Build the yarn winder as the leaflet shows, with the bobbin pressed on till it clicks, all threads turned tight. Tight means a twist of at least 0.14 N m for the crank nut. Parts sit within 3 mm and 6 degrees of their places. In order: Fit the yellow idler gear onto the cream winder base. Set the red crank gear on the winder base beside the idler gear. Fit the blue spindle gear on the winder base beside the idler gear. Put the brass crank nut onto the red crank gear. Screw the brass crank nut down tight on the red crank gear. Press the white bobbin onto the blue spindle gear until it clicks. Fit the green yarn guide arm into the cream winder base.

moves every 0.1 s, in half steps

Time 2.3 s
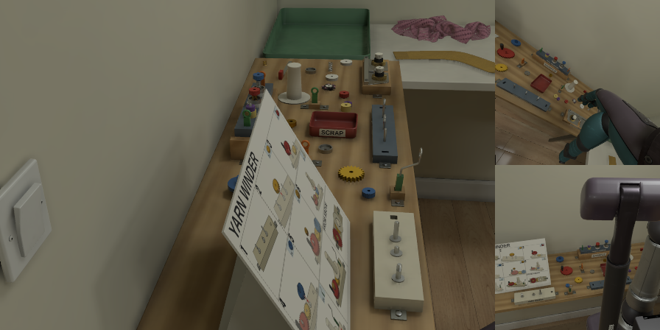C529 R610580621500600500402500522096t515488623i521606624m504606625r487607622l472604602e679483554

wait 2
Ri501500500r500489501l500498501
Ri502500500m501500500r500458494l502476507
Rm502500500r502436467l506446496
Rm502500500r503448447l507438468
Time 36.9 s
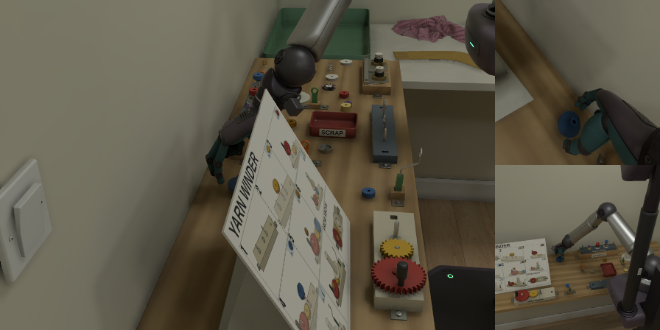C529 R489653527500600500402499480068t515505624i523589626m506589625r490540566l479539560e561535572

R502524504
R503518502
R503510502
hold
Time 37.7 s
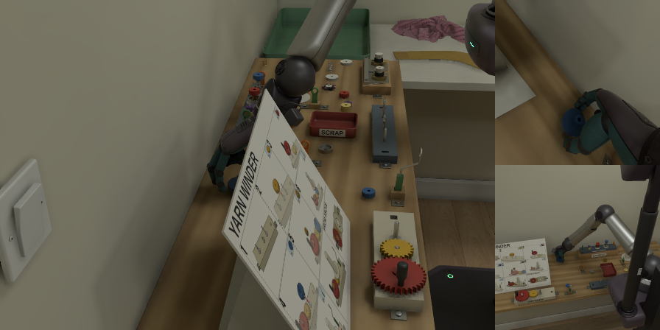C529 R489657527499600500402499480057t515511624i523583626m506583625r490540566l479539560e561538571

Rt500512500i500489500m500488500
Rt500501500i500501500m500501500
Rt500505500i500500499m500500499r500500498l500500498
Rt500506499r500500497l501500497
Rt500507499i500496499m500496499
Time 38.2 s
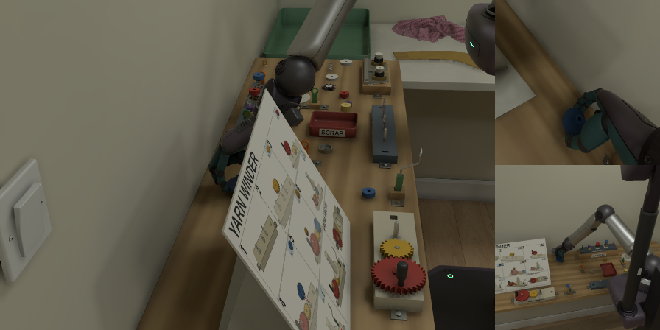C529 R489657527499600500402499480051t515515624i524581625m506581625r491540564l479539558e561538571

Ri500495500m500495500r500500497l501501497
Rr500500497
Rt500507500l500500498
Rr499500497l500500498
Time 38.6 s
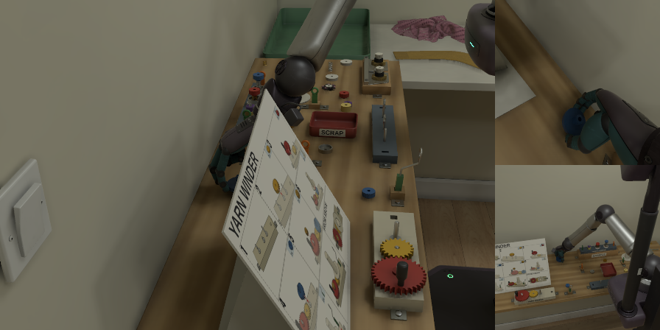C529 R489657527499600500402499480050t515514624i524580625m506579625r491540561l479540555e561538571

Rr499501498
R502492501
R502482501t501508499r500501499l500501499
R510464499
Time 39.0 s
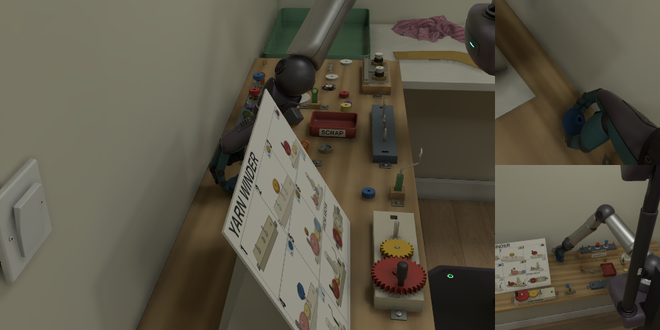C529 R489657527499600500402499480050t515514625i524580625m506579625r490541559l479540553e561537571

R523440493
R544418485500502500500t501507499r500501499l500501499
R565402478500506500500
R585402472500508500500
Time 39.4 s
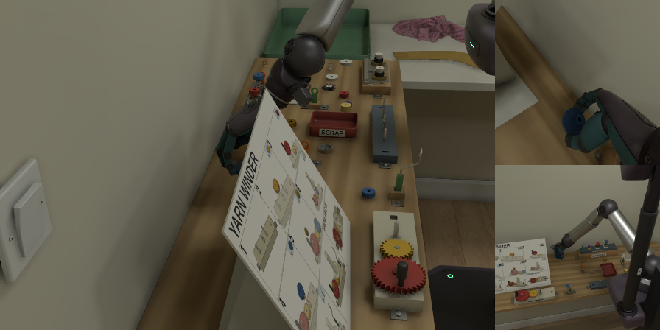C529 R494645525499600499402499481050t516514624i524580625m506579625r490542558l478541552e566527572

R600408467500510500500
R611420460500512500500
R617434457501512498500
R623448448501512498500
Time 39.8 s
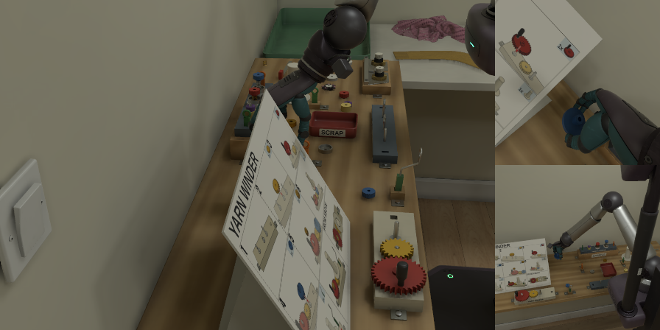C529 R512630518499600499401499488050t516514624i524580625m506579625r490542557l478542552e577513570

R622462441501512498500
R620476430500512500500
R614486419500512500500e541490443
R607496408500512500500
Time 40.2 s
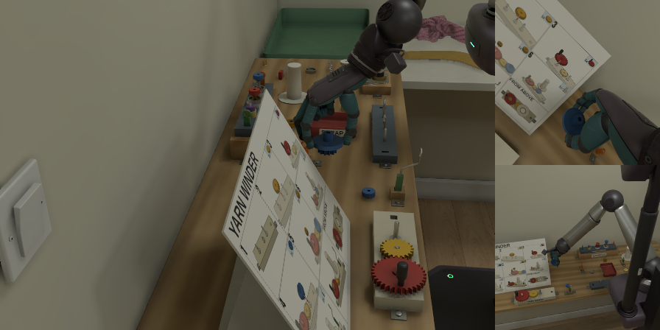C529 R532625506499600499400499495050t516514624i524580625m506579625r490542557l478542552e586507564

R600504401501512498500
R592516394501512498500
R582526391500510500500
R572542396500510500500
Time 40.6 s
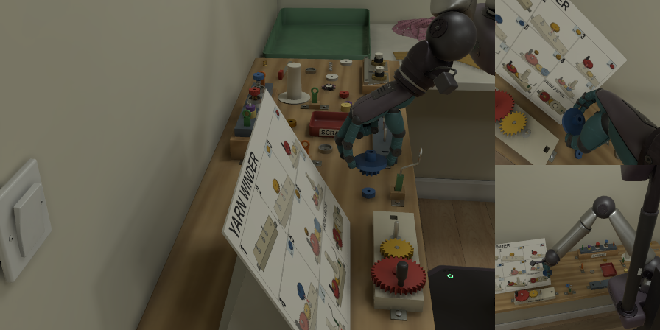C529 R548627489499600500400499502050t516514624i524580625m506579625r490542557l478542552e589512551

R558558411
R540564438
R522558467500502500500
R510540487
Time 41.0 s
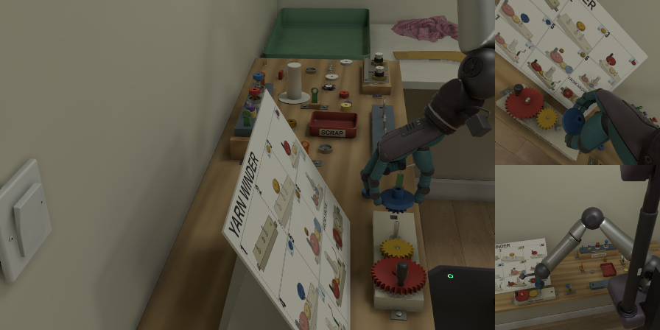C529 R556638476499600500400499505050t516514624i524580625m506579625r490542557l478542552e590523539

hold
R502506501
hold
hold
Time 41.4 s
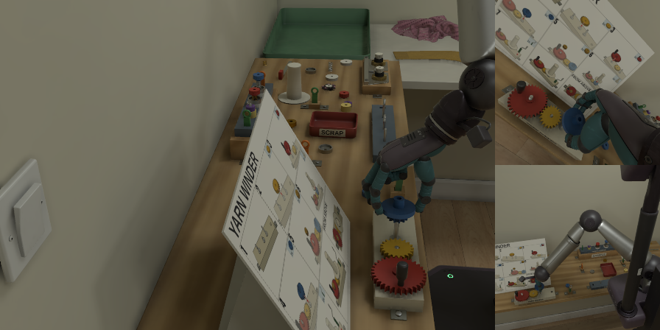C529 R556641475499600500400499506050t516514624i524580625m506579625r490542557l478542552e589525538

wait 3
R502498501502500501500
R503502502504500500500
R503504502
R503506502
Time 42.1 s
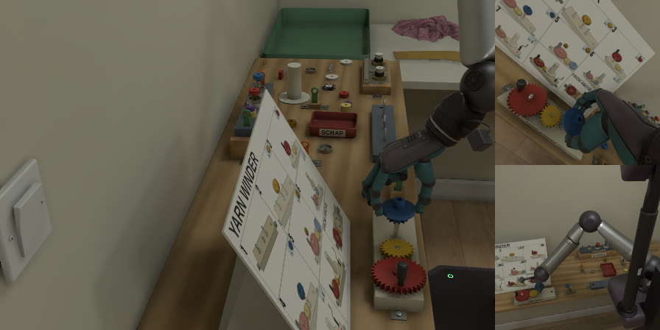C529 R556641476499600502400499506050t516514624i524580625m506579625r490542557l478542552e589525537

R502504501
R501506503
R502506501
R502508501
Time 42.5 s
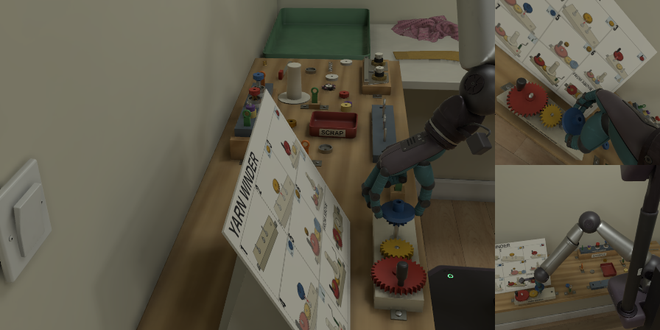C529 R556642476499600502400499506050t516514624i524580625m506579625r490542557l478542552e589526536

R502510501
R501512503
R501512503
R502510501
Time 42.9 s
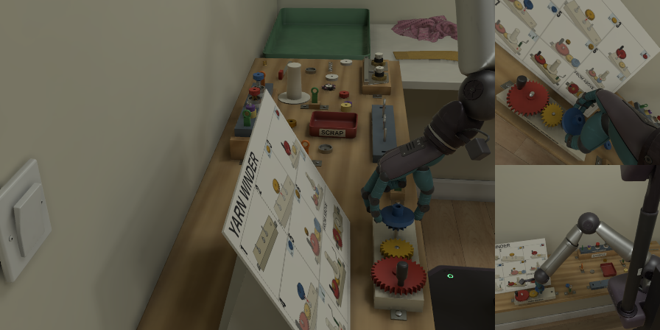C529 R556645476499600502400499506050t516514624i524580625m506579625r490542557l478542552e589528536

R502510501
R503510502
R503512502
R503512502
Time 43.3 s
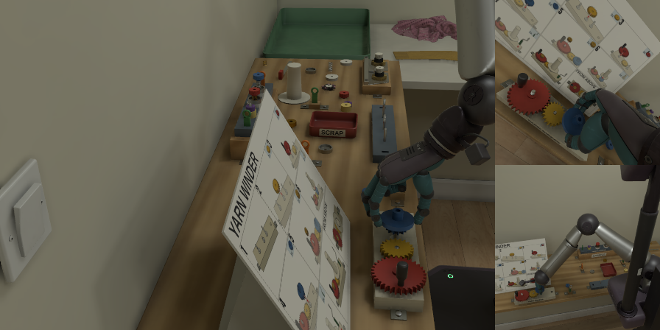C529 R556647475499600502400499506050t516514624i524580625m506579625r490542557l478542552e589529535

R501512503
R501510503
R501510503
R502510501e506510490
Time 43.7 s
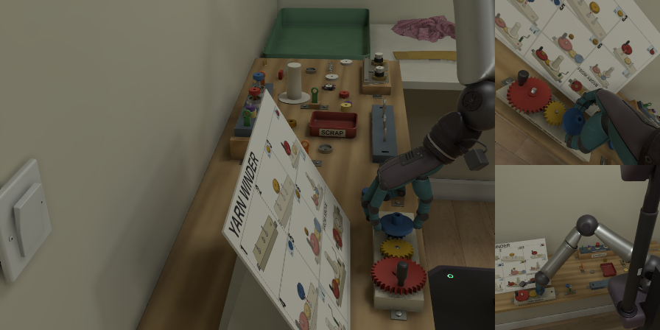C529 R556649476499600502400499506050t516514624i524580625m506579625r490542557l478542552e588531534

R502510501
R502510501
R503508502
hold
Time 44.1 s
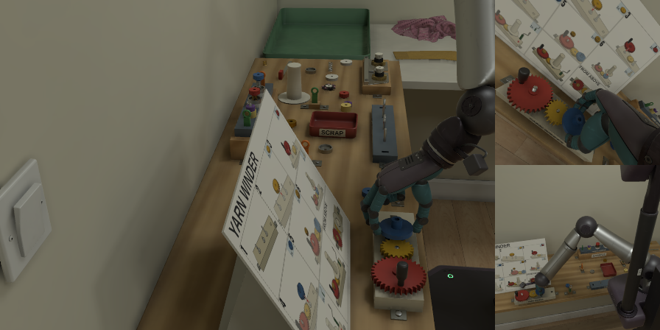C529 R556651476499600502400499506050t516514624i524580625m506579625r490542557l478542552e589532533

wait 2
Rt500506500i499498500m500497499
R501500503t500502500i500499500m500499500
Rt500499500i500501500m500501500
Rt500497500i500503500m500503500
Rt500495500i500505500m500505500
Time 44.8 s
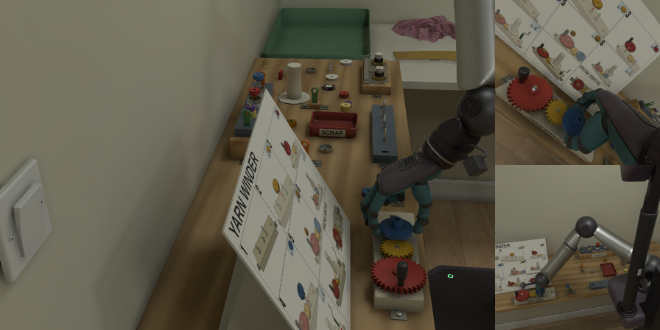C529 R556651476499600502400499506054t516512624i524582625m506581625r490542557l478542552e589532533

R502498501t500492500i500507500m500507500r500500503l500499502
Rt500494500i500505500r500500504l501497503
Rt500497500r500499503l500499503
Rr500500502
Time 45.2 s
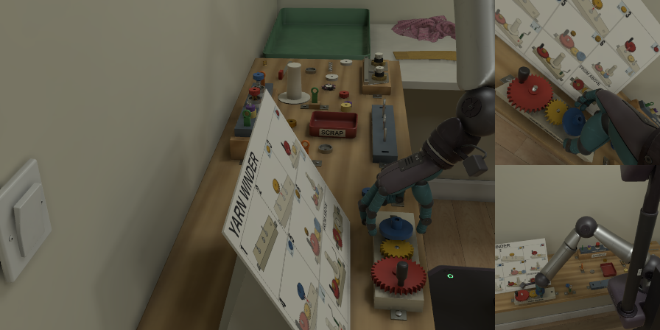C529 R556651476499600502400499506066t516506624i524587625m506587625r490541561l478540555e589532533

R502490501r500500502l500500502
R502478501r500500502
R502462501r500500502
R503450502r500500502l500500502
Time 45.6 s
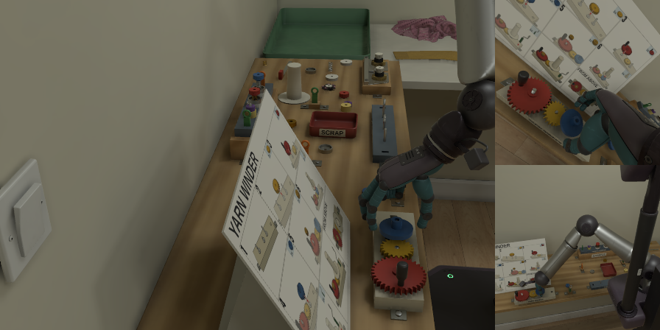C529 R556647475499600502400499506066t515506624i524587625m506587625r490541563l478539557e589530534

R502450504r500500502
R502456504
R501472503r500499501l501500501
Rr500499501l501500501
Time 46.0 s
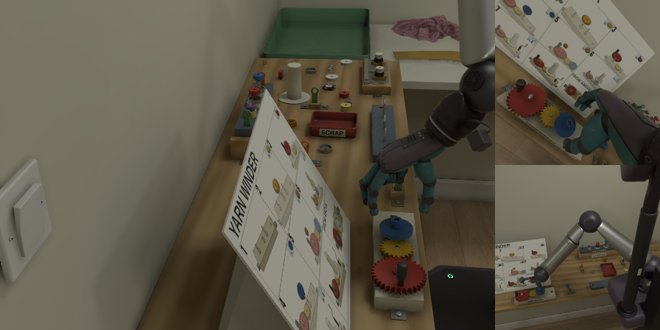C529 R556641476499600502400499506066t515506624i524587625m506587625r490541565l478539559e590525537

hold
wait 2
Rt500498500i499503500m500495499
Rt499493501i496509501m499478490
Rt499486500i493514500m499463472
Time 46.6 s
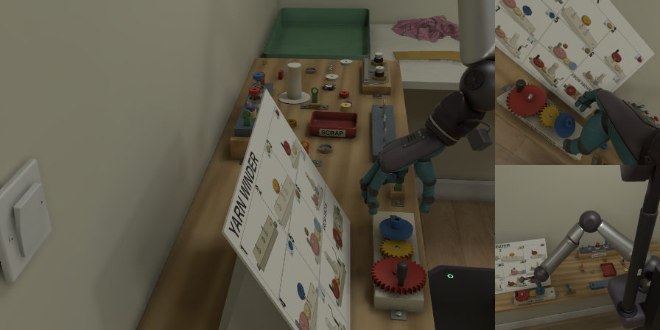C529 R556641476499600502400499506067t515504625i523591626m506580623r490540566l479539559e590525537

Rt500485499i493514498m500464459
Rt500489498m502479461
hold
hold
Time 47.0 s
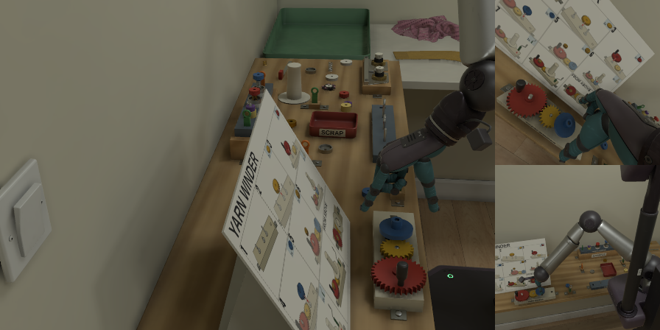C529 R556641476499600502400499506070t515489623i516603625m506544578r490540566l479539559e590525537

Rm500499497
R501498505t500505501i499494501
R496492521t500511502i499488501m500500499
R489486545t500514501i499489500
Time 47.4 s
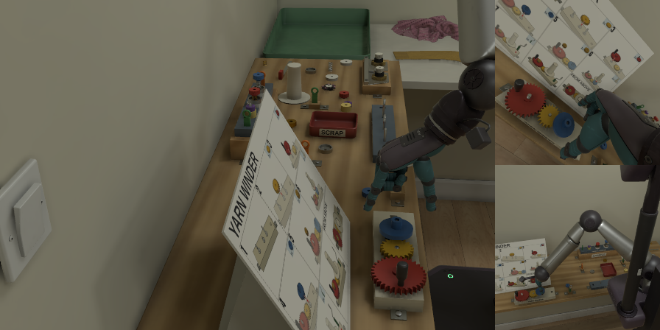C529 R555640477499600502400499506058t515495625i515593627m506543575r490540566l479539559e590525537

R477486580500508500500t500513500i500494499
R470488608500518500500t500510500i500493499
R463492627500530500500t500511500i500489500
R460492635500538500500t500512500i500489500e491464546
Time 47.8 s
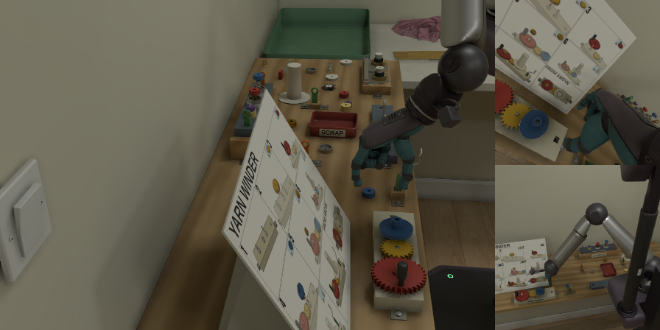C529 R550639495499600502401499517038t515510625i515583626m506544574r490540566l479539559e588518545

R460494639500542500500t500510500i500488500
R462494640500544500500t500509500i500495500
R463496639500546500500t500503500i500494500
R461496638500546500500t500502500
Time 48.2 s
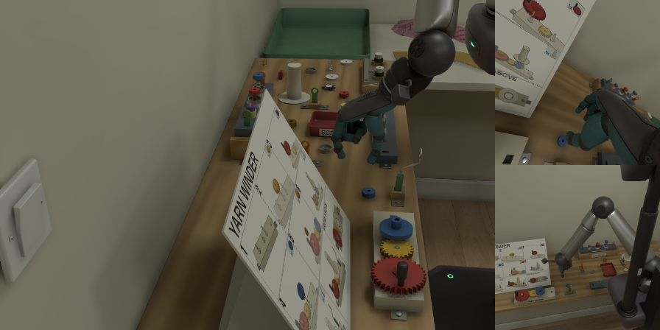C529 R543638518500600502409499542025t515519625i515574626m506544574r490540566l479539559e586513554

R461498638500546500500t500499500i500499500
R461496638500546500500t501505499i501495499m500500499r500500499
R463496639500546500500t500503500i500499500m500499500r500500501
R463498639500546500500t500504499i500495499m500500499r499500500e486490546
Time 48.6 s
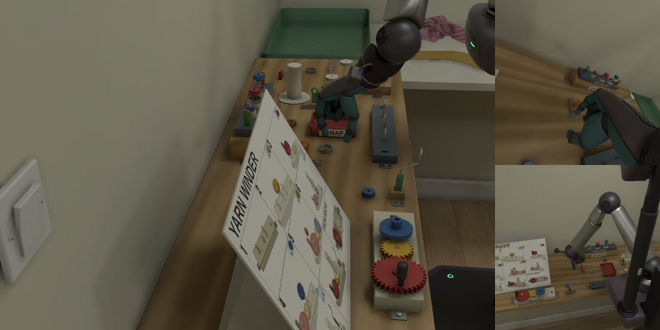C529 R536638542501600501424500565020t515522624i515571625m506543574r490540566l479539559e583510563

R463498639500546500500t500499500i500501500m500500501r500500501
R461498638500546500500t500499500i500501500
R461498638500546500500t500499500m500500501
R461500638500546500500
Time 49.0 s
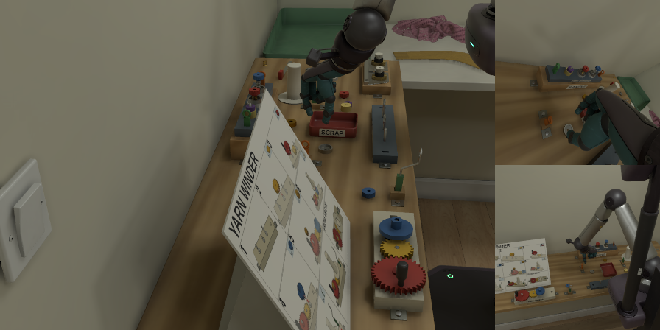C529 R529638565501600501444500583021t515522624i515572625m506543574r490540566l479539559e580509571

R461504638502544501500
R461508638502544501500
R460520635501544503500
R462532629499542502500e459536545
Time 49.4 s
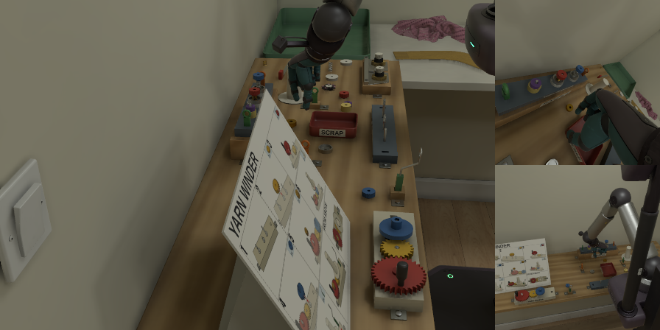C529 R522640588501600501468500595021t515522624i515572625m506543575r490540566l479539559e575512581

R468552611499532502500
R476562586500520500500
R487560553500510500500
R495548527
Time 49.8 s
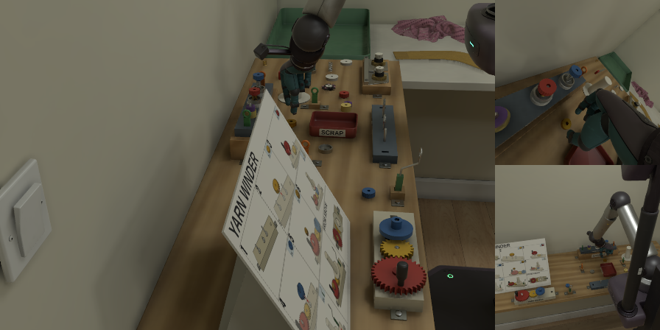C529 R518650602501600500480500598021t515522624i515572625m506543575r490540566l479539559e567520586

R501528510
hold
hold
R502498501
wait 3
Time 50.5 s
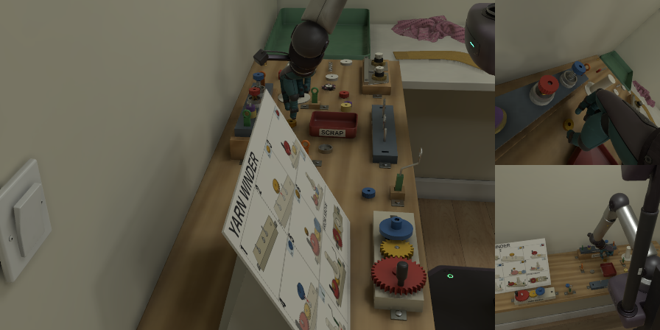C529 R517653603501600500480500598021t515522624i515572625m506543575r490540566l479539559e565523586

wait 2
R503510502
R506522501
R506532501
R504532500501500503500
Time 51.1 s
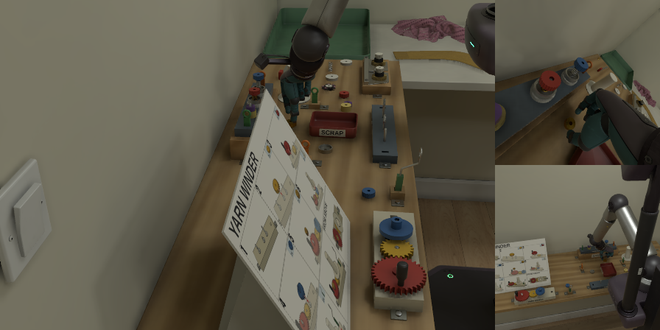C529 R518655603501600500480500598021t515522624i515572625m506543575r490540566l479539559e564525586

R503526502
R503518502
R502510504
hold
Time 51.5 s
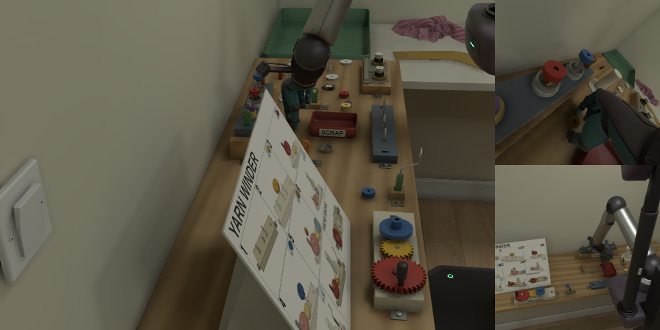C529 R518659603500600501480499598021t515522624i515572625m506543575r490540566l479539559e563528584

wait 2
Rt500504500i500496500
hold
Rt500504500i500496500
Rt500503500i500496500
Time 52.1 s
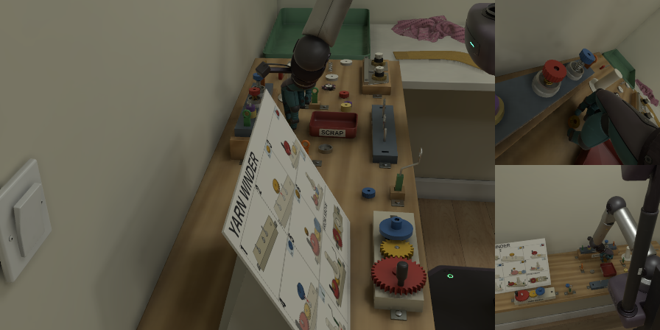C529 R518660603500600501480499598015t515525624i516569625m506543574r490540566l479539559e563528584

Rt500503500i500496500
Rt500503500i500496500
Rt500503500i500495500
Rt500501500i500497499
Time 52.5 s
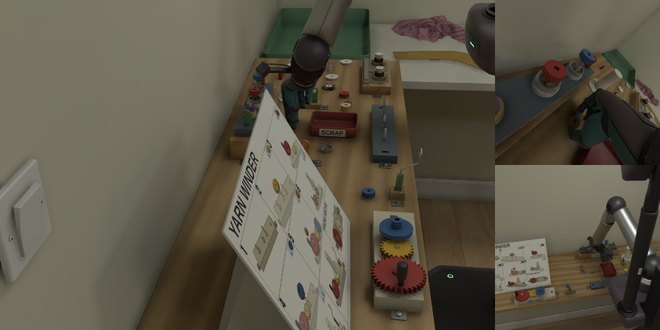C529 R518660603500600501480499598012t515527624i516566626m506543574r490540566l479539559e563528584

Rt500506499i500494498m500500498r500500498l500500499
Rt501510497i501491497m500500497r500500497l500500497
Ri501492498m500500497l501500497
Rt500510498i501491498m500500497r500500497
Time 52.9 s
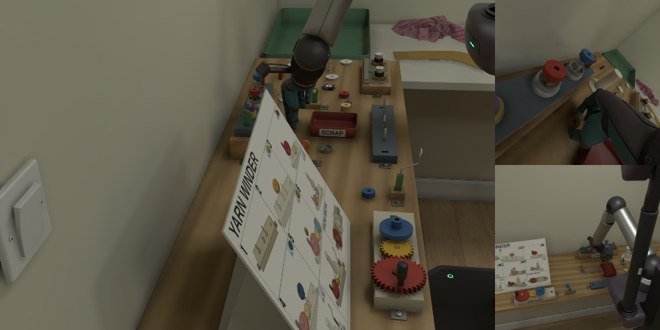C529 R518660603500600501480499598010t516528624i515564625m506543572r490540564l479539557e563528584

Rm500500497r500500497l501501498
Rm500500497l500500498
Rm500500497r500500497l500500498
Rm500500497r500500497l500500498
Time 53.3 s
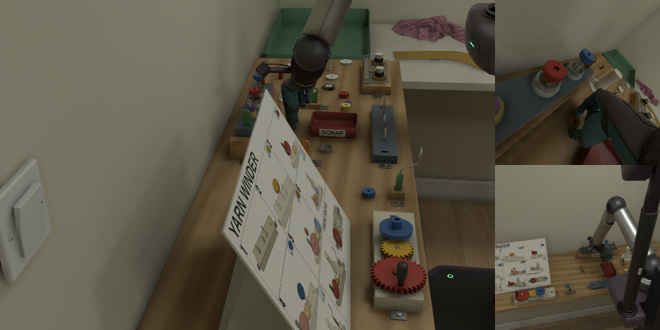C529 R518660603500600501480499598010t515528624i515564625m506544569r491540561l479540555e563528584

R502498501
R502488501m500500497r500501497l500501498
R503472499
R505444491
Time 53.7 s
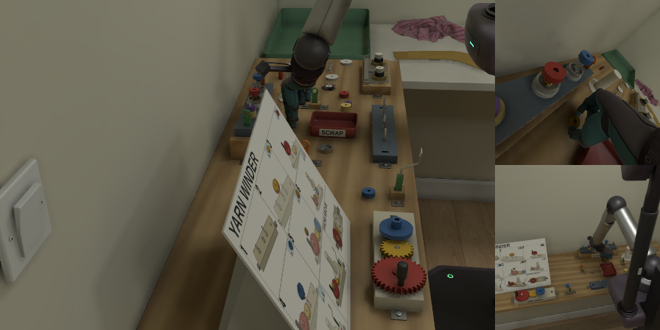C529 R518658603500600501480499598010t515528624i515564625m507544565r491541557l479541552e563527585

R508420479500496500500m500501498r499501499l500501499e539440500
R514406450500490500500e551430489
R520408421498482499500e556432478
R526426394498472499500r500502499
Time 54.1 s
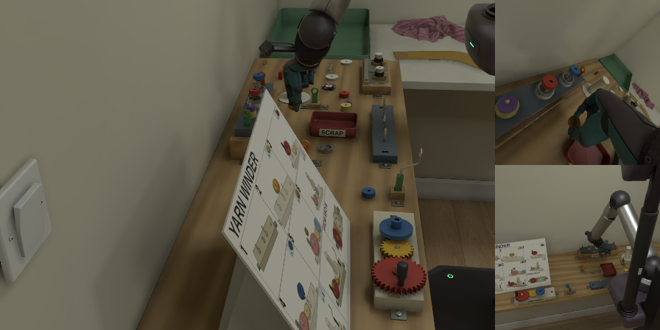C529 R519644595499600500475500597011t515528624i515564625m507545563r490542557l478542551e571516583

R530444380500466500500
R531464371500462500500
R531476367500462500500
R532488365500462500500
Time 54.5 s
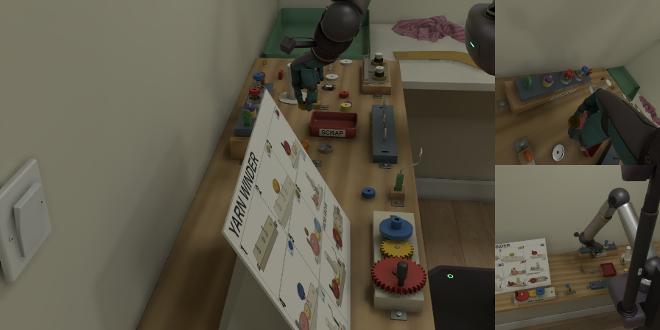C529 R524636574500600500456499590011t515528624i515564625m507545563r490543556l478542551e578510576

R532494363500460500500
R531500364500460500500e515506444
R531502364498460499500e514510443
R531502364498462499500
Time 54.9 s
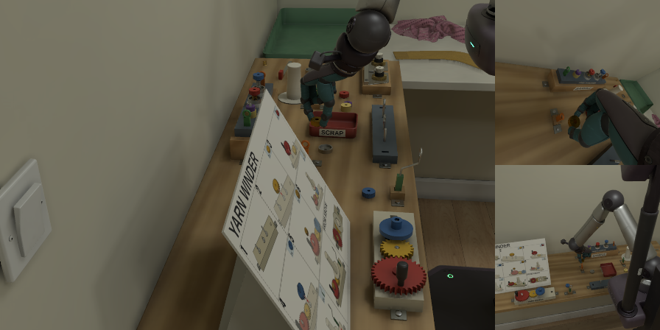C529 R529636551500600501436499577011t515528624i515564625m507545563r490543556l478542551e581510567

R532502363498462499500
R532502365500462500500
R532502365499460502500
R531500364499460502500
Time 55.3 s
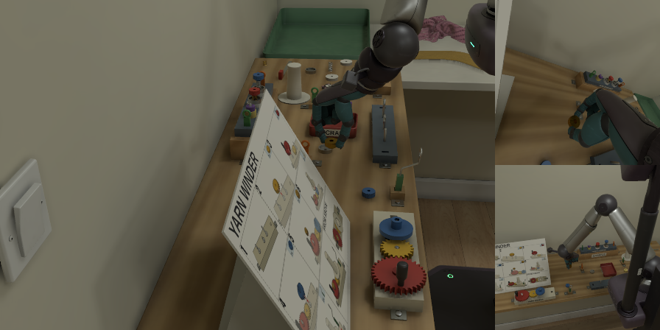C529 R534637527500600501420500560011t515528624i515564625m507545563r490543556l478542551e582513558

R532502365499460502500
R532502363498460499500e513530444
R532504365500462500500
R531502364498462499500
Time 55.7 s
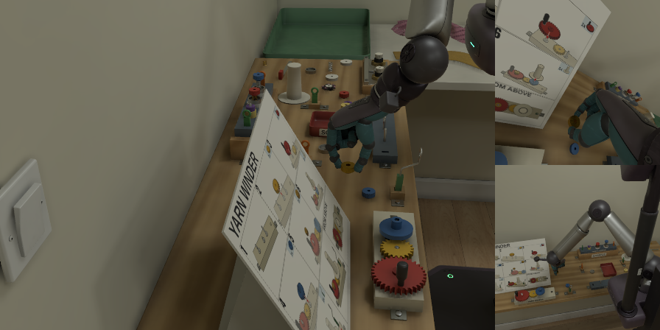C529 R539637503500600500408500540011t515528624i515564625m507545563r490543556l478542551e584518549

R532504365499462502500
R531504364497460501500
R533506364499460502500
R531506364498462499500
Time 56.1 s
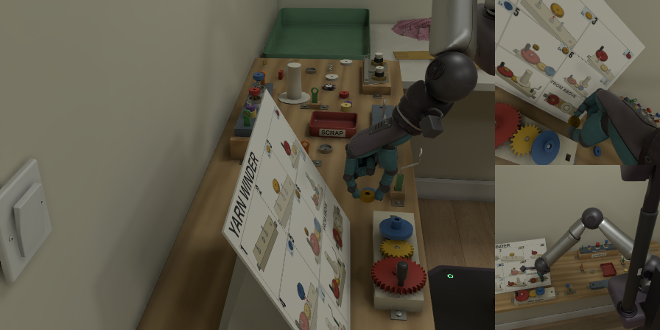C529 R544638480500600500402500518011t515528624i515564625m507545563r490543556l478542551e586525540

R531508367500466500500
R529512370498472499500e520568440
R529516379499480502500
R524524407497488501500
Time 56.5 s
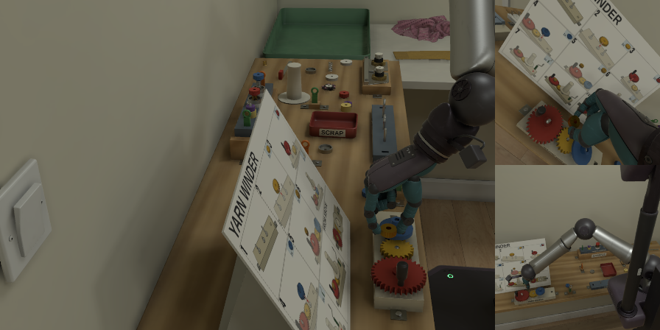C529 R549641457500600501400500500011t515528624i515564625m507545563r490543556l478542551e589536531

R517528440
R509522473
hold
hold
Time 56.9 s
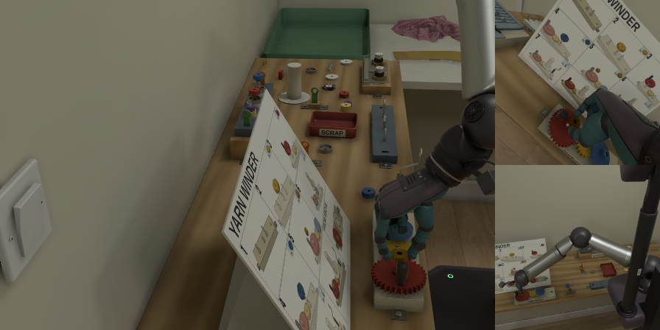C529 R551645449500600500400500498011t515528624i515564625m507545563r490543556l478542551e590544526

R501498503
hold
hold
Rt499509497
hold
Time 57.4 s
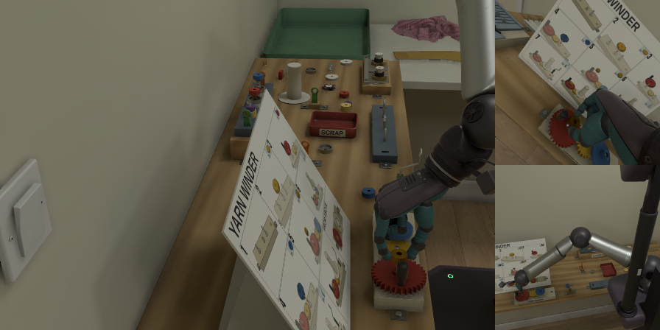C529 R551645449500600500400500498011t515528624i515564625m507545563r490543556l478542551e590544526

hold
R503500502
R506502501499500502500
R508504502
